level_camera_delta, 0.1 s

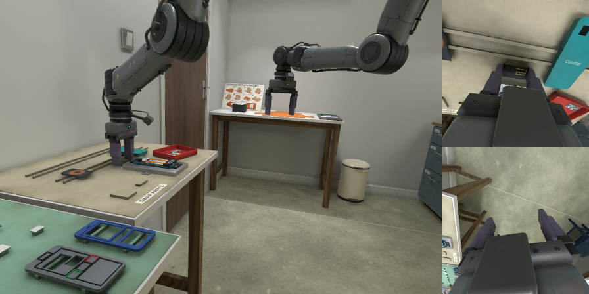R 238 103 1045, 0 100 0, 97 0 25, 94. L -303 253 811, 0 100 0, 28 0 96, 53. Base. Camera 268, 1 24 97, 100 -4 0

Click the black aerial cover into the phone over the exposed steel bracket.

R500500500 L500498500500500500490 B500500500
